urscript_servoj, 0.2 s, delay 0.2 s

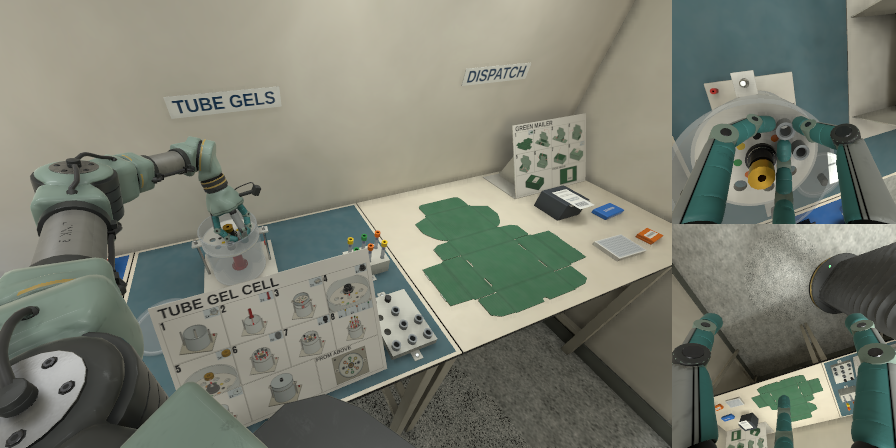R joints 6 115 19 106 -106 133 65, 308 -459 1346, 0 0 -100, 0 100 0, 142, tips 0 -82 147, 71 41 147, -71 41 147. L joints 86 72 -102 59 -95 96 -152, 435 581 1018, 0 -30 -96, -27 -92 29, 24, tips 0 20 146, 18 -10 146, -17 -10 146. Torso joints 504. Base. Head 33 40. Camera 96 47 1549, 64 41 -65, 54 -84 0
servoj([0.0989, 2.0111, 0.3366, 1.8511, -1.8566, 2.3127, 1.1326]) # right
rq_move(0) # right
set_thumb([0.000, -0.082, 0.147]) # right
set_index([0.071, 0.041, 0.147]) # right
set_middle([-0.071, 0.041, 0.147]) # right
servoj([1.4927, 1.2650, -1.7783, 1.0365, -1.6563, 1.6745, -2.6554]) # left
rq_move(212) # left
set_thumb([0.000, 0.020, 0.146]) # left
set_index([0.018, -0.010, 0.146]) # left
set_middle([-0.017, -0.010, 0.146]) # left
set_torso([0.504])
set_base([0.000, 0.000, 0.0000])
set_head([0.5718, 0.7005])

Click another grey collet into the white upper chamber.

servoj([0.0988, 2.0109, 0.3360, 1.8503, -1.8570, 2.3126, 1.1317]) # right
servoj([1.5126, 1.2705, -1.7790, 1.0497, -1.6736, 1.6906, -2.6480]) # left
rq_move(209) # left
set_thumb([0.000, 0.022, 0.146]) # left
set_middle([-0.018, -0.011, 0.146]) # left
